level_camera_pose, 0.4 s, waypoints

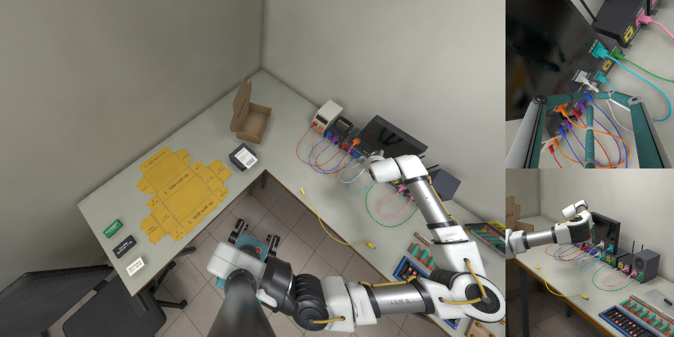R 584 784 360, 42 76 50, -49 66 -57, 25, tips 0 -20 200, 16 9 200, -16 9 200. Base. Camera 931, -1 93 37, 100 1 0
R646696340542576550451566443025t500500500i500500500m500500500 B500500500

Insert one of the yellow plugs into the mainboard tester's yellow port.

R609701323512577563480564426024
